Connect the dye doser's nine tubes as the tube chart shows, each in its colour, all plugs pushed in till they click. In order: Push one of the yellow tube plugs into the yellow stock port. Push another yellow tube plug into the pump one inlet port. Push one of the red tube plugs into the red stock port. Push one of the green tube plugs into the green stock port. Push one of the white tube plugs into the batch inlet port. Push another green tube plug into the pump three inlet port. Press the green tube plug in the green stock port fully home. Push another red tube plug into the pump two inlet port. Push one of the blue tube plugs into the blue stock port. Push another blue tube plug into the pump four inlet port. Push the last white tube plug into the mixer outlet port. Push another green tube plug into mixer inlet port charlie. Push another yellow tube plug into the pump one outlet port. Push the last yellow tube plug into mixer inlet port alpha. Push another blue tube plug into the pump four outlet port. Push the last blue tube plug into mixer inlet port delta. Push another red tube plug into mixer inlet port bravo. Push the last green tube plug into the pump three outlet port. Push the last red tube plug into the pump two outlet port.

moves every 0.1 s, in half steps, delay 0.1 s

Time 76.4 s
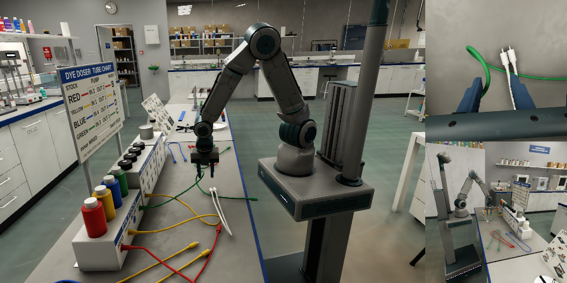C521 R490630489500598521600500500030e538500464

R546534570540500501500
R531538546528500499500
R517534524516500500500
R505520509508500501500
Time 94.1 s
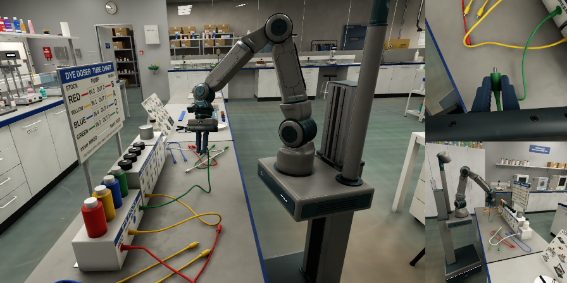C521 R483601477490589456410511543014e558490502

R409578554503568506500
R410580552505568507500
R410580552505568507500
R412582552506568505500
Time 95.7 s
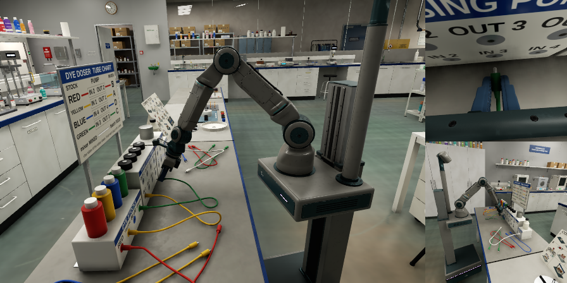C521 R437641503455589500500500600014e513515500

hold
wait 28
R490502501500500504500
R480502502499502506500
R476502501
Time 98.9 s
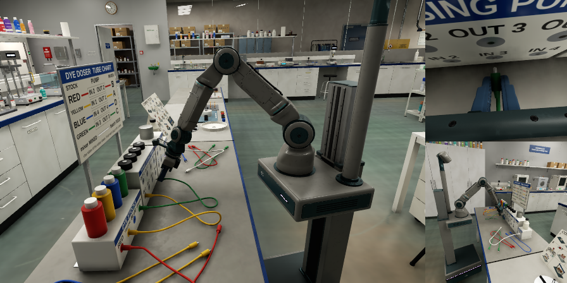C521 R436642503453588500500500600014e513516501

R478500500500500502500
R480498498
R482500500
R476500499
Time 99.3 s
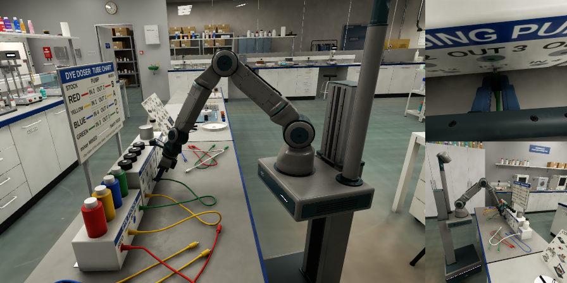C521 R433642503453588500501500600014e511517500

R472500499
R472500501
R482500500
R492500501
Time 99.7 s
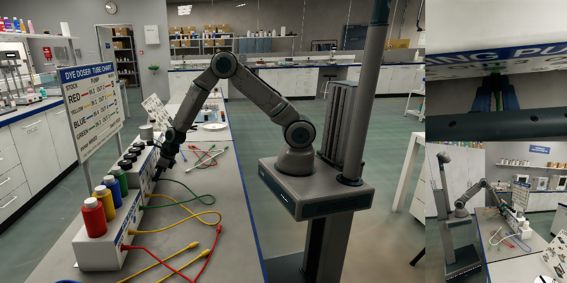C521 R431642503454589500501500600014e510519497

R502500500
R504500500
hold
hold
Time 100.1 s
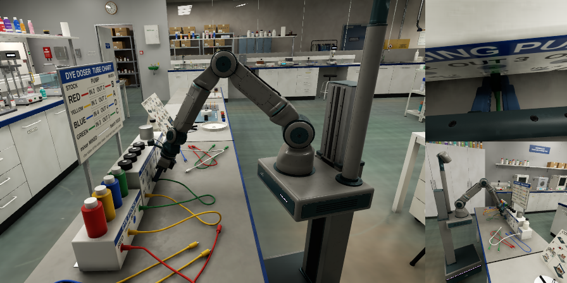C521 R431642503452588500501500600014e510518500

R502498500500500500514
hold
hold
hold
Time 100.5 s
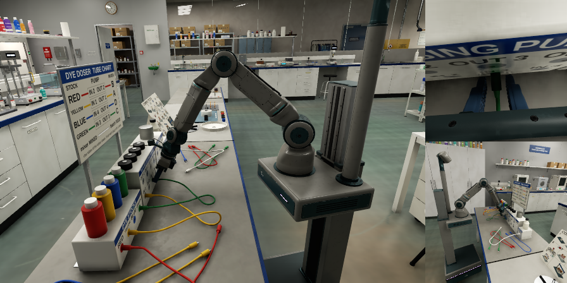C521 R431642503452588500501500600028e510518500

R500498500
R504480500
R506464499500500500503
R511460493
R512472479
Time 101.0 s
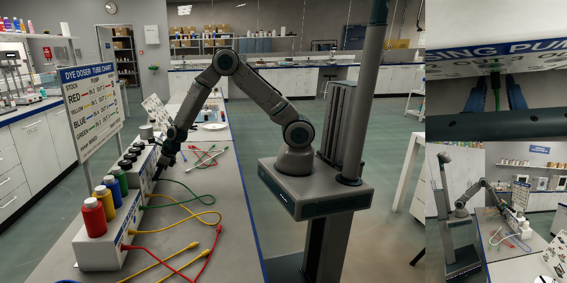C521 R432638503452588500501500600031e513515498

R512480451
R509484419
R506486392500500498500
R505492382
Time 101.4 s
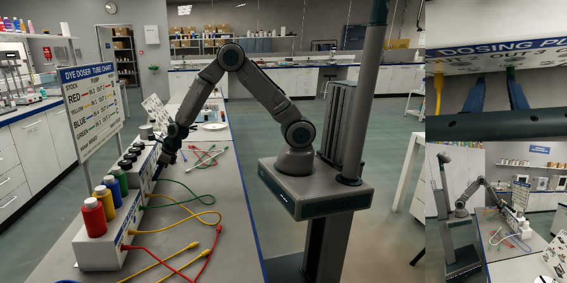C521 R434633494452588500501500600031e516511489

R504494378500500498500
R504496378500500498500
R502500377500498498500e524520376
R501504381500498498500e525528384
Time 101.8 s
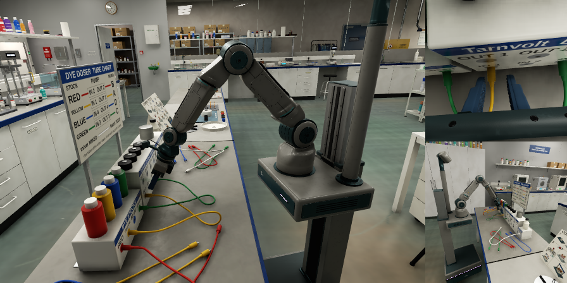C521 R435632470453588500501500600031e519512466

R500508407500500498500e518526413
R501510442e510520447
R499512474
R499510490
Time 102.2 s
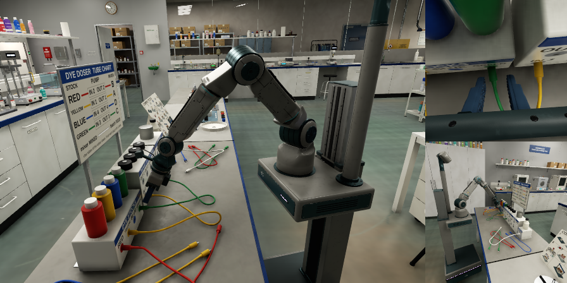C521 R435633450455589500500500600031e522517448

hold
hold
R502500500
hold
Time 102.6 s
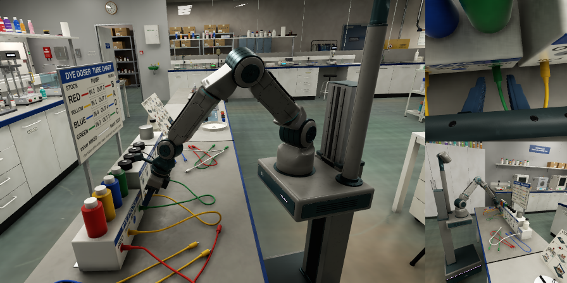C521 R434634449455589500500500600031e522518447

R500502500
R492514501
R484526502
R483534504
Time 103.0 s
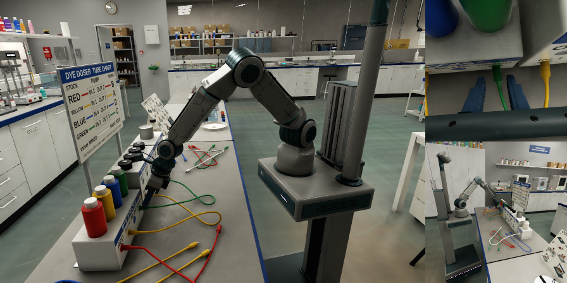C521 R434635449454589500500500600031e521518447

R485530504
R494522501
R496512500
hold
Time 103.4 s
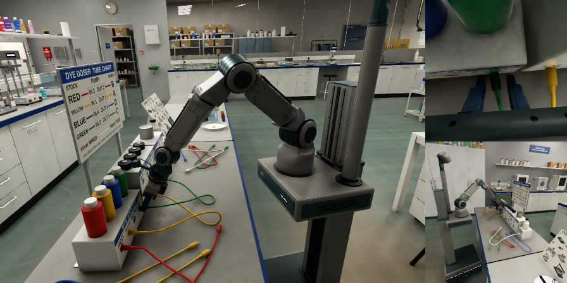C521 R431641450455589500500500600031e516522448

R500502500
hold
R500500502500500500469
hold
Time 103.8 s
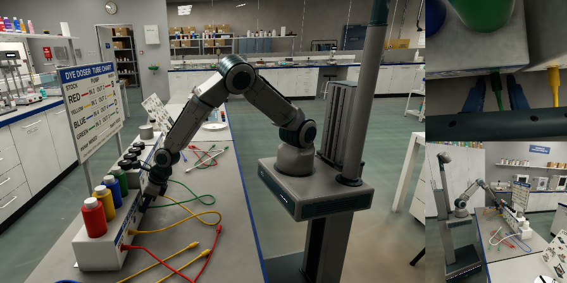C521 R431642450455589500500500600031e516523448

hold
R500500504500500500500
hold
hold
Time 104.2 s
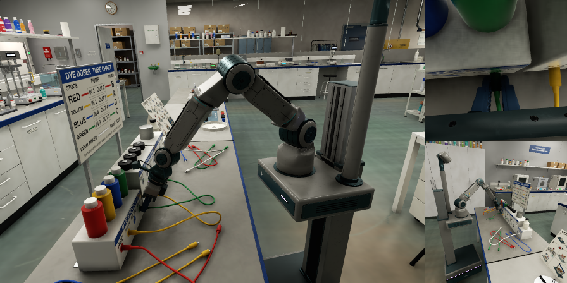C521 R431642449455589500500500600014e516523448

R496500502
R490500499
R484500500
R480500500
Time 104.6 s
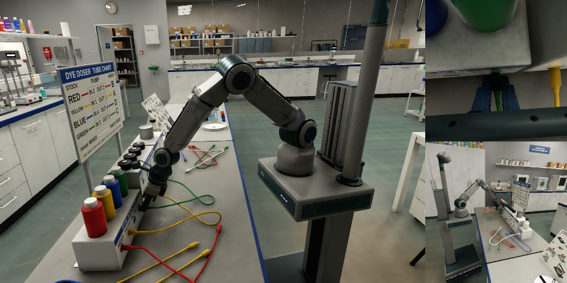C521 R431642449455589500500500600014e516523448

R482500500
hold
R492500501
R502500500
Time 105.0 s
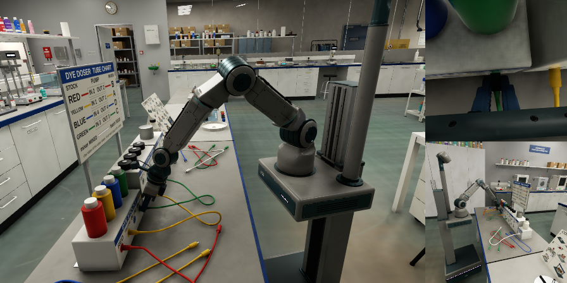C521 R431642449456590500500500600014e516524447

R504500500
hold
hold
R504500502500500500514
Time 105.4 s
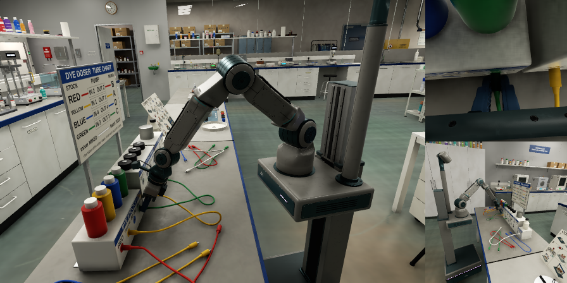C521 R431642449454589500500500600014e516523448

hold
R502498500
hold
R500496500
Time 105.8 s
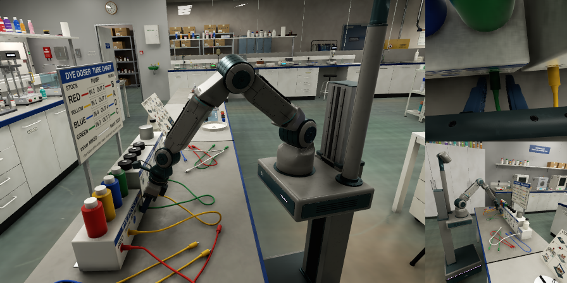C521 R431642450454589500500500600028e516522449

R502480500
R508464501500502498503
R521462496499510490500
R533474492498520482500
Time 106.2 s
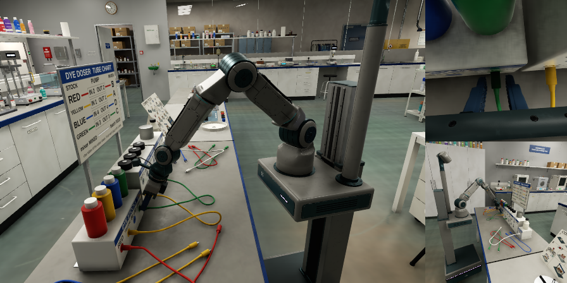C521 R432638449455589500500500600031e518521447

R546486485497534470500
R557492480494544461500
R565494477491550459500
R569498478488554462500
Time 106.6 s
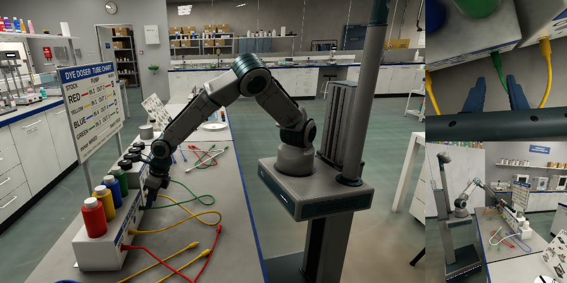C521 R441634446473596505521501598031e526523435

R571500476486556466500e511512477
R574502472485558470500
R578502471486562478500
R580502469489564487500
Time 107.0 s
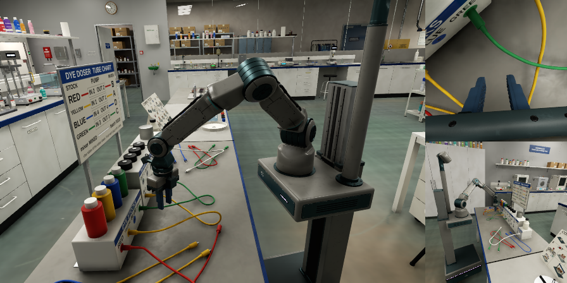C521 R455634441498600501557500582031e529525430

R582502469496564496500
R582502469506564503500
R580502469515564508500e595500442
R578502471523562509500e605520429
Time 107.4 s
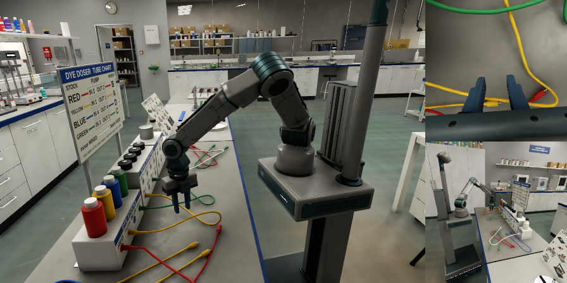C521 R469634436502600497584500554031e540521425

R574504472531558508500e608544420
R569504474538554506500e604564419
R565504475540552503500e591582424
R563506477542550499500e572588436
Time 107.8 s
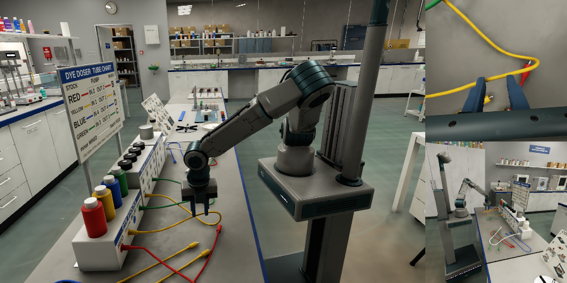C521 R486635429498598518600500509031e561529410

R552508482536542498500e548580451
R542510485528532497500
R525510493517520496500
R510510497
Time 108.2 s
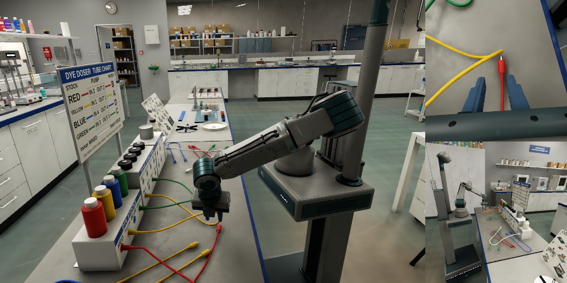C521 R497636425508591541598501480031e572544399

hold
R502502500500500500500
hold
hold
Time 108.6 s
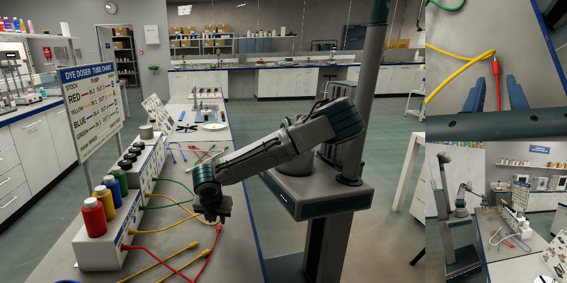C521 R499637424511589544597500476031e572546398

R500516504502500500500
R501536508504498498500
R501556510506498497500
R503562510508498499500
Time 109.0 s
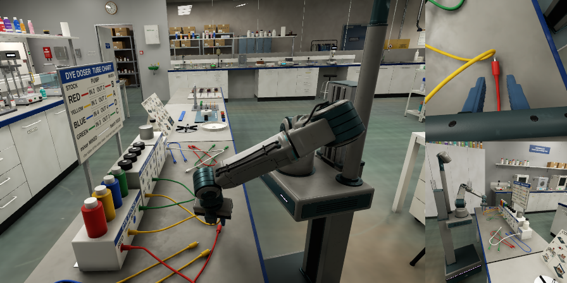C521 R499641425511588545597500476031e572549397

R505554525506498499500
R510538537504498498500
R506520533
hold
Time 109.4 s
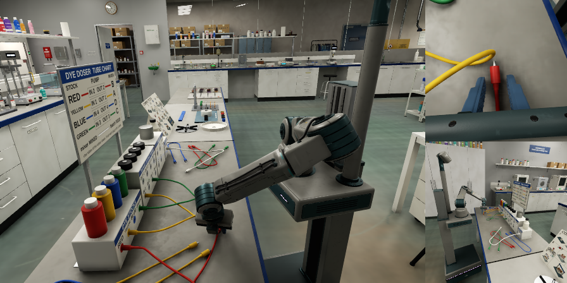C521 R500651430512586550597500478031e569556395

hold
R502502502502500500470
hold
R500502502500500500500
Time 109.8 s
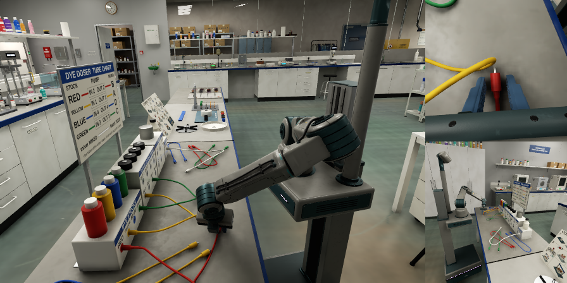C521 R501652431511586550597500478018e570556395

hold
hold
hold
R494498479500496500500
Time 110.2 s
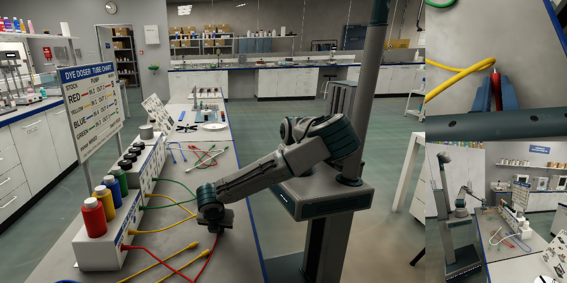C521 R501652431511586550597500478014e569556395

R491492459500494500500
R490478450500490500500
R490462461500486500500e520488502
R494438479498480500500e531466508
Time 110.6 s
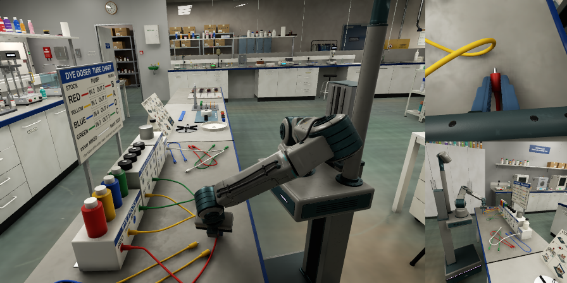C521 R499649424509586550599500483014e571556395

R502418496498474500500
R517398514498468500500
R527388527500464500500
R534384534500464500500
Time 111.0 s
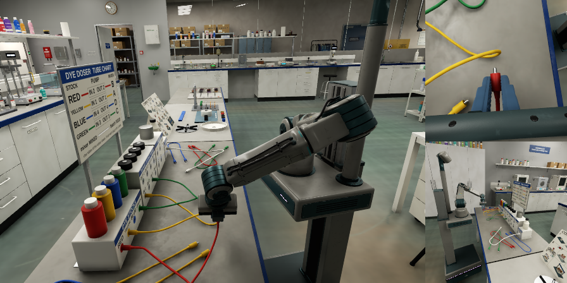C521 R500632424499587550600500502014e579545398

R534384540500464500500
R527386547500464500500e572412571
R516388556500462500500
R495394566500462500500
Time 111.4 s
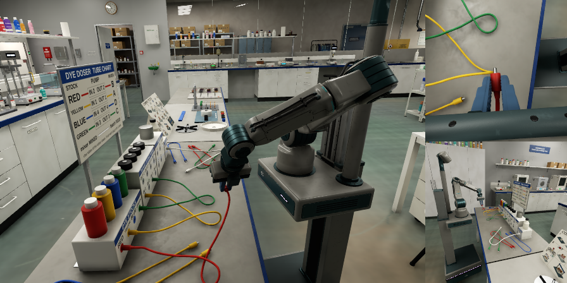C521 R506608432486587547596501528013e594525411

R476402574500464498500
R454418583500464498500
R440436588500462500500
R425460590500462500500
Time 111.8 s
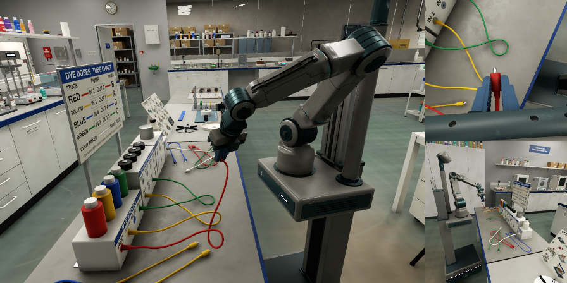C521 R501590447475588541585500552013e598509428

R415480589500464500500
R406504584500464500500
R405522578500462502500
R412536564500466502500
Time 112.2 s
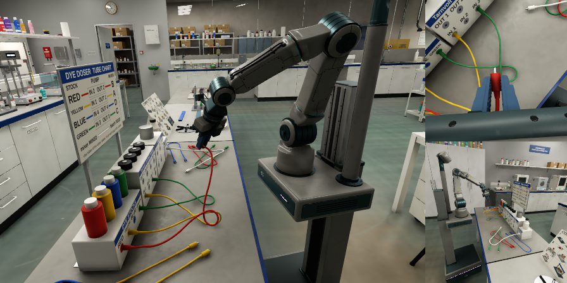C521 R484587465466588533569499573013e585497442

R423542554498470502500
R433548543498472500500
R440552535498472500500
R444558532500474500500
